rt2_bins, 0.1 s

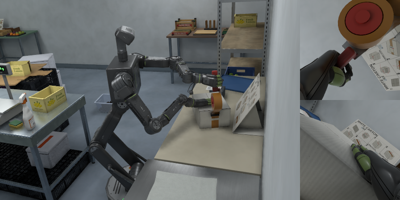R 561 9 876, 43 16 -89, 84 28 46, 28, tips 50 105 74, 27 143 97, 4 153 102, -18 145 97, -40 123 85. L 653 -64 1124, 81 57 -12, -56 82 7, 0, tips 9 -50 117, 20 -38 103, 5 -36 71, -9 -31 67, -19 -33 78. Base. Camera 437 -1822 1845, -13 90 -42, 99 10 -9

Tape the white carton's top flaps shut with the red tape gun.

0 128 128 128 128 128 128 221 128 128 128 128 128 128 128 128 128 128 128 128 128 128 128 128 130 134 126 128 128 255 128 128 128 128 128 128 128 128 128 128 128 128 128 128 128 128 128 128
